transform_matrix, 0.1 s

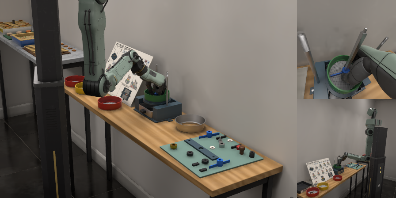R 419 328 114, 10 32 -94, 94 -33 -1, 12, tips 19 34 148, 21 77 150, 8 54 76, -14 52 67. Base. Camera -81 -2009 966, 18 92 -35, 98 -19 0
matrix: 0.310 0.945 0.105 0.419 0.890 -0.327 0.318 0.328 0.335 -0.006 -0.942 0.114; gripper: 0.012; thumb: 0.019 0.034 0.148; index: 0.021 0.077 0.150; middle: 0.008 0.054 0.076; ring: -0.014 0.052 0.067
base: 0.000 0.000 0.000

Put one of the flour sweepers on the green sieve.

gripper: 0.017; thumb: 0.019 0.029 0.148; index: 0.020 0.082 0.150; middle: 0.008 0.054 0.077; ring: -0.014 0.052 0.068
